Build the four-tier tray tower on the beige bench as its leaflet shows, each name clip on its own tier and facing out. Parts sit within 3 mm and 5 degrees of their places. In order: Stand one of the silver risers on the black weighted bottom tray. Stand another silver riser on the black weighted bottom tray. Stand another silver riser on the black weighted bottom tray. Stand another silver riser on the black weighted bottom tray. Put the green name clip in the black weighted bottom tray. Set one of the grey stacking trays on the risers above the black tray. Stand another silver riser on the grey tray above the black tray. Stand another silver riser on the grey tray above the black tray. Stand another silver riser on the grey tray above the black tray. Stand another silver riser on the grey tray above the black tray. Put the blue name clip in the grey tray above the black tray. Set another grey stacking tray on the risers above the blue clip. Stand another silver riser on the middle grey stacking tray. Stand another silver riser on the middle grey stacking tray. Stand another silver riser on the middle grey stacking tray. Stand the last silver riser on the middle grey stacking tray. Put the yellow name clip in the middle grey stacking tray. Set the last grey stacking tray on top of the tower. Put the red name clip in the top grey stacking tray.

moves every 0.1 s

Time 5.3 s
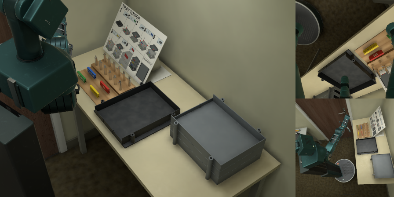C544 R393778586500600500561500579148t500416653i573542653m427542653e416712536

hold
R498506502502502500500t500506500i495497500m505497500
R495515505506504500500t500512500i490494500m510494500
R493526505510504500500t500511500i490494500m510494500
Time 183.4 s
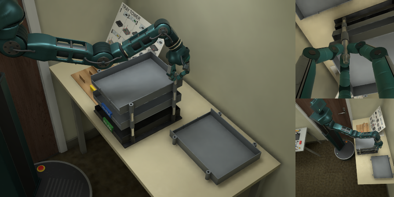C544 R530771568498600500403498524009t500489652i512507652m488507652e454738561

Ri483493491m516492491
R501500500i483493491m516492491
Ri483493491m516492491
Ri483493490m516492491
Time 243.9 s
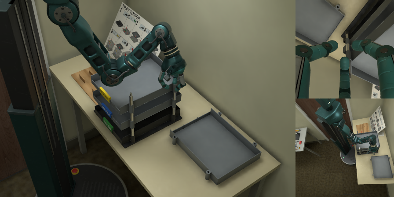C544 R526764546502600506434497575030t500477653i520512652m480512653e462748547

R495498501500500499500 B509500505
B517500517
B532501532
B544502542
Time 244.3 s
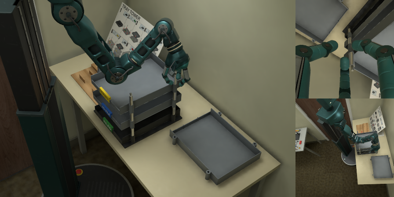C544 R532762553503600506429498571030t500477653i520512652m480512653e469748550

R511505501 B547502544
B542501539
B529501527
B513500513
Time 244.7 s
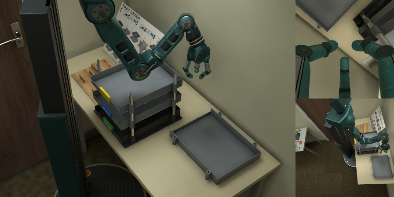C544 R551764566500600506423497563030t500477653i520512652m480512653e486748556

R489495498
hold
R497498498
hold
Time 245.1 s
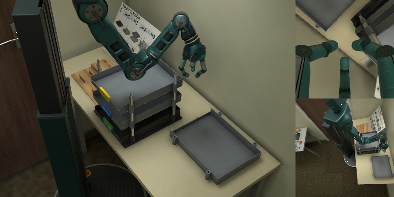C544 R547763565502600506423498563030t500477653i520512652m480512653e486748556

hold
hold
hold
hold
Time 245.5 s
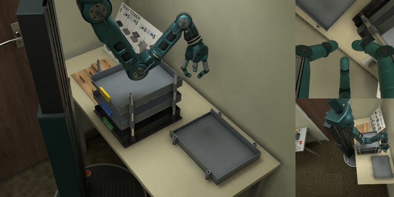C544 R548763565502600506423498563030t500477653i520512652m480512653e486748556

hold
R502507494500506501500
R505516487501512503500
R506525479502519505500
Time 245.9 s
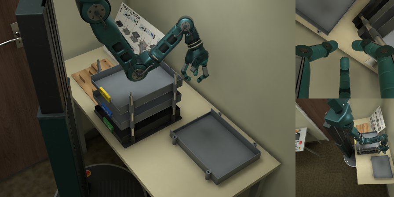C544 R549768561500600507431495572030t500477652i520512652m480512653e486748555

R506531473502526505500
R504535468501529506500
R504537466502530506500
R504537466502532505500
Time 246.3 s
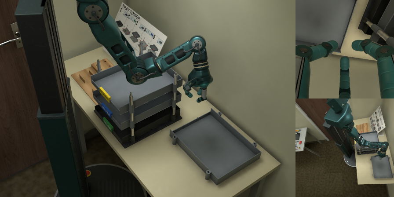C544 R551784547494599512471487595030t500477652i520512652m480512653e488748550

R504537467502533504500
R502536468502532504500
R499535467503532503500
R497533467503533501500
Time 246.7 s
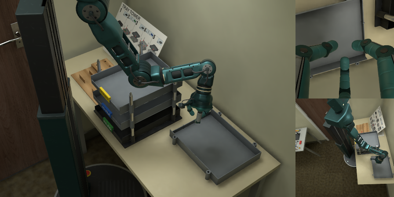C544 R552800533496598519520482596030t500477652i520512652m480512653e491747543

R496533468503533500500
R494533469504533498500
R492532470503532495500
R491530473502530492500
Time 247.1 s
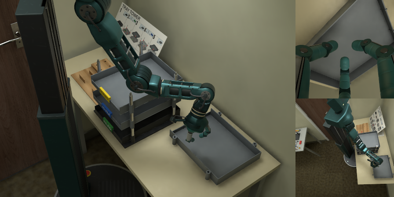C544 R549814520512597523562475574030t500477652i520512652m480512653e491746536

R490527476502528491500
R492520482501521493500
R494513489500514495500
R498507495500507497500
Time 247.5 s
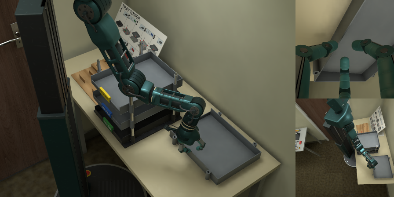C544 R546822513527594519578467553030t500477653i520512652m480512653e484749533

R500502498
hold
hold
R502509500
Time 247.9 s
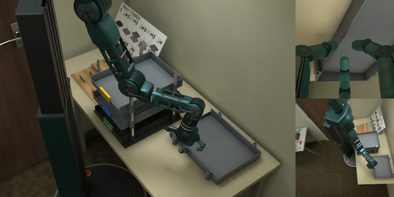C544 R547823512527594519578467553030t500477652i520512652m480512653e484749533

R503518500
R502524499
R501526499
R500524499
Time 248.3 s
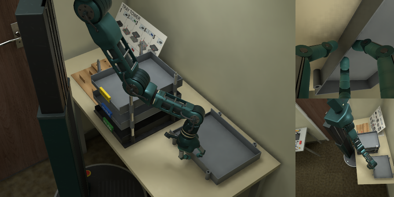C544 R548833512527594519578467553030t500477652i520512652m480512653e488747531

R498519499
R498510499
R499503500
Rt500498501
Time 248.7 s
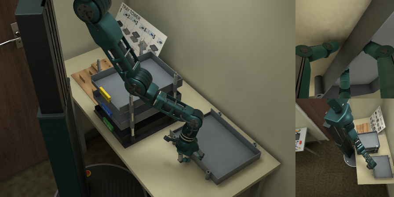C544 R547837512527594519578467553029t500479652i520512652m480512653e490746530

Rt500497501
Rt500500501i498499500m503498500
Rt500503501i496497500m505497500
hold
Rt500503501i495497500m505497500
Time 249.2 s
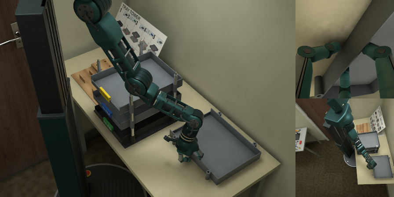C544 R547837512527594519578467553021t500483652i517510653m484509653e490746530

Rt500504501i495497500m505497500
Rt500504500i495497499m505497499
Rt500505500i495497499m506497499
Rt500505500i495497499m506497499
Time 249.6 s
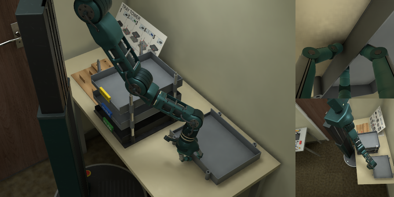C544 R547837512527594519578467553010t500488653i513507653m488507653e491746530

Rt500505500i495497500m505497500
Rt500500499i495497500m506497499
Rt500499499i494497499m507496499
Rt500500499i493496498
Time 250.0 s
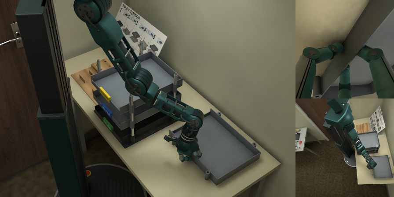C544 R547837512527594519578467553006t500487653i509505654m492505654e491746530

Rt500507497i491495495m509495494
Rt500520490i478487483m523487482
Rt500530481i467481469m534481468
Rt500532478i465480465m535480464
hold
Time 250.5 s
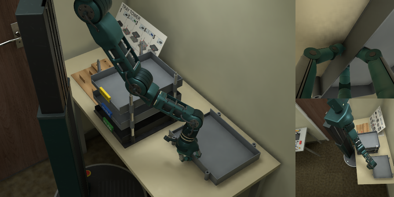C544 R547838512527595519578467553000t500489652i506503651m495503652e491746530

hold
hold
hold
R501498499
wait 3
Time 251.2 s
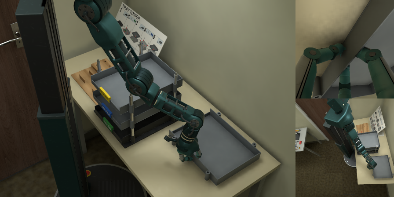C544 R547837512527595519578467553000t500489652i506503651m495503652e491745530

R501496501501500498500
R501492501502500496500
R502485501503500495500
R502479501503500495500
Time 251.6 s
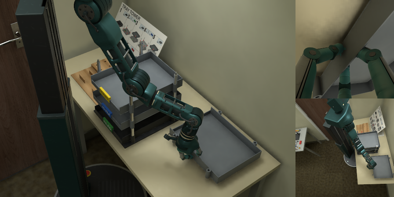C544 R548833512530593521577464553000t500489652i506503651m495503652e488747531

R501478500
R499481500
R500488500
hold
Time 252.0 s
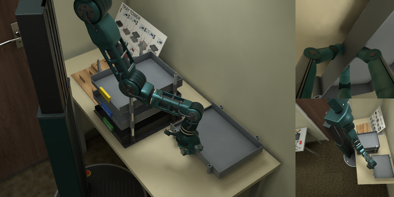C544 R548827512531593521577463553000t500489652i506503651m495503652e484749532

hold
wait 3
R499499500
hold
hold
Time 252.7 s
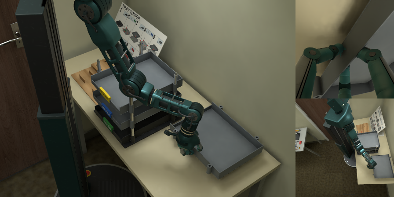C544 R548827512531593521577463552000t500489652i506503651m495503652e484749532

R499499500
hold
hold
R501489496502497498500
R502478490503494499500
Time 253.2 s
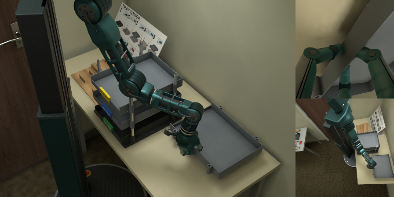C544 R548826512530593522576463554000t500489652i506503651m495503652e484749532

R503467484505491499500
R503459480506488499500
R505453477505485499500
R506451475505484499500
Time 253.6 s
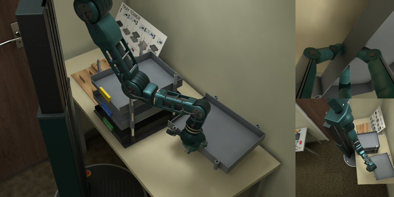C544 R550809504524592532566460564000t500489652i506503651m495503652e488746526

R507451475505484498500
R508452476504483497500
R510453477503482497500
R511453478503482498500
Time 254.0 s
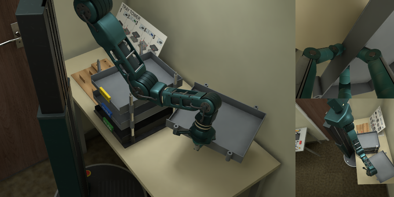C544 R553788493515590541547457577000t500489652i506503651m495503652e497739517

R512454480503482498500
R514456482502482497500
R514459485502482497500
R513462487502483497500
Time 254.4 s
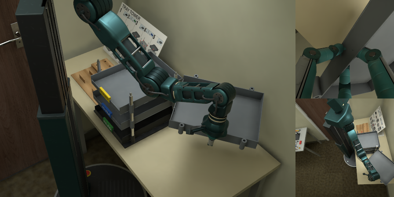C544 R559770485505589544523456587000t500489652i506503651m495503652e506727509

R510470490503488497500
R507479493503492497500
R503489497
R500495499502499499500
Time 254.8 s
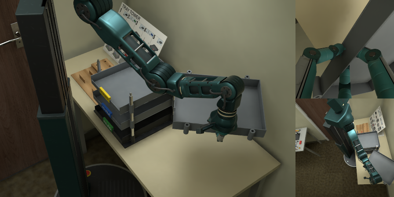C544 R563761482501589546510454588000t500489652i506503651m495503652e511720506

hold
hold
hold
R499499501503500500500
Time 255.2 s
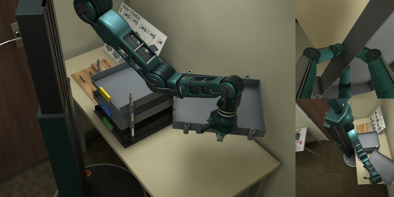C544 R563761482501589546510454588000t500489652i506503651m495503652e510720506

hold
R498498500
hold
R499498500
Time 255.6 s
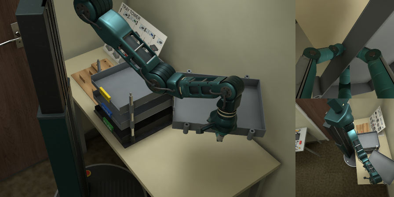C544 R562761482501589546510454588000t500489652i506503651m495503652e510720506

hold
hold
B494500500
B485500500
B473500499
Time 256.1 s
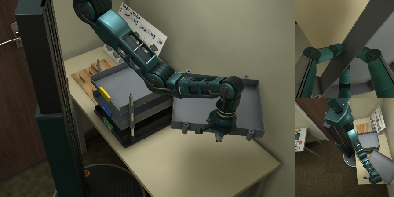C544 R561761483500589546510454588000t500489652i506503651m495503652e508720506

B463500498
R493495500 B454500498
B447500498
B441500498
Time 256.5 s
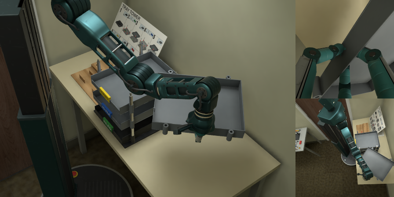C544 R540761481501589546510454588000t500489652i506503651m495503652e488720505

B437500499
B435500500
B434500500
B436500500
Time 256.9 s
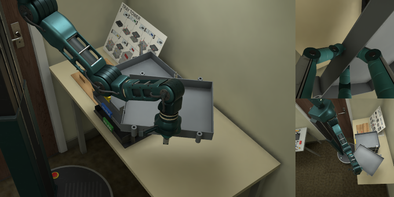C544 R512761479501589546510454588000t500489652i506503651m495503652e460720503

B440500500
B445500500
B453500500
B461500500
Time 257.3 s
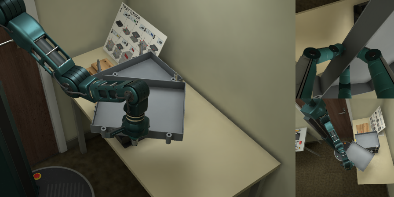C544 R487760477501589546510454588000t500489652i506503651m495503652e436720501

B472500500
B482500500
hold
hold
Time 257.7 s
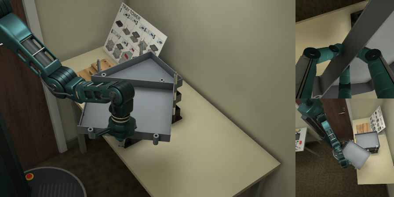C544 R478760476501589546510454588000t500489652i506503651m495503652e427720500

hold
hold
hold
hold
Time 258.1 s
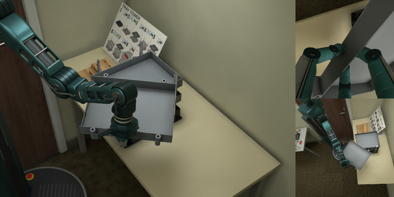C544 R479761477501589546510454588000t500489652i506503651m495503652e427720500

hold
hold
hold
R505496506501497499500
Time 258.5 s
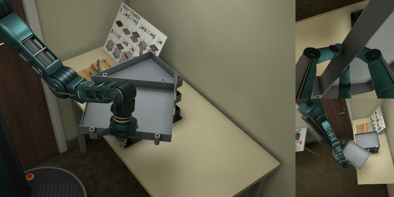C544 R479761477501589546510454588000t500489652i506503651m495503652e427720500

R509491513500493498500
R515487523499489497500
R519485532498486497500
R522487541498485498500
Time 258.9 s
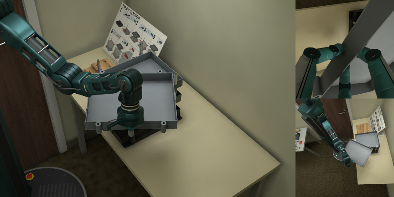C544 R485756486497591542495458591000t500489652i506503651m495503652e431720506

R522489545498485498500
R520492547499485499500
R518494548500486499500
R516495549501487500500
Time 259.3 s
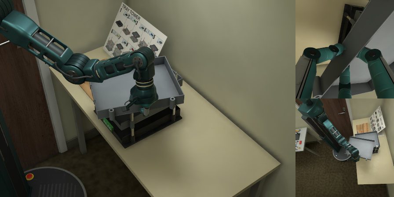C544 R494754507490593535473463589000t500489652i506503651m495503652e437719519

R515496549502488500500
R514497549503488500500
R513498550503489500500
R512497550502489500500
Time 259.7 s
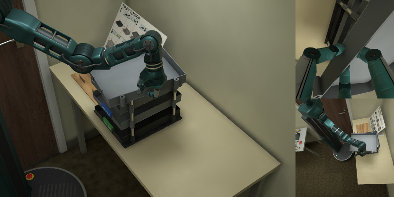C544 R501753529484593533457463583000t500489652i506503651m495503652e441716531

R511497550502490500500
R509497547502491500500
R508497543503492500500
R505497534503494501500
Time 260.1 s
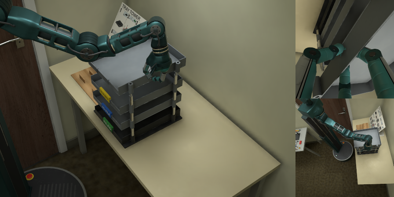C544 R505753550480593530445464576000t500489652i506503651m495503652e444712542

R503497523502496501500
R501498510502498500500
R500498502
R499497499502500501500
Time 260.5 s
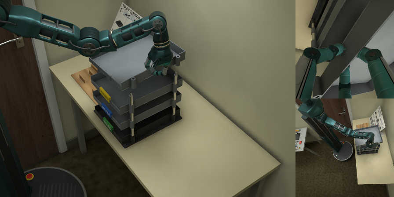C544 R506753556479593529442464573000t500489652i506503651m495503652e444710546

R499497499502500502500
hold
hold
hold
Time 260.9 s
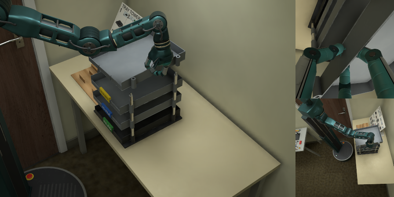C544 R506753556478593529443464573000t500489652i506503651m495503652e445709546

R499498499502500502500
R498500498502501502500
R496503497502502502500
R494506497501503502500
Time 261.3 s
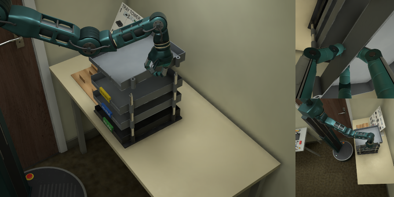C544 R505754555478593530444463574000t500489652i506503651m495503652e445710545

R494506497501504501500
R495506498502503501500
R497507499
R499507499
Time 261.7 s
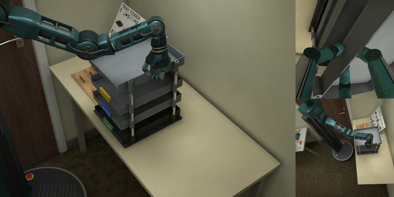C544 R504757555479593530447463577000t500489652i506503651m495503652e443713545

R499505500
R499502500
hold
hold
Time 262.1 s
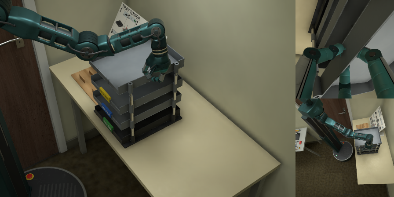C544 R504759555479593530447463577000t500489652i506503651m495503652e442714545

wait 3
R499497499
hold
hold
R499498499
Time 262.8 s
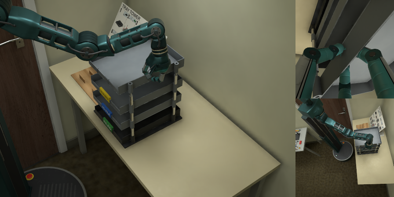C544 R504759554479593530447463577000t500489652i506503651m495503652e442714545

hold
hold
R500499500
R500500500503500501500
R499501500
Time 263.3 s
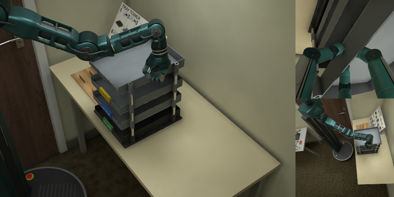C544 R504760555479593531447463576000t500489652i506503651m495503652e442714545

R499502500
R499502500
R499501500
hold
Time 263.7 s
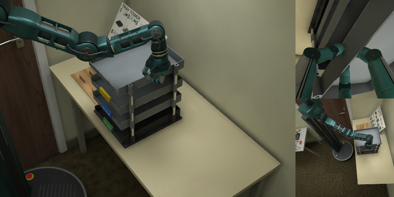C544 R504761555479593531447462576000t500489652i506503651m495503652e442714545

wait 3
R499499499
R499501499
R499502500
R499502500
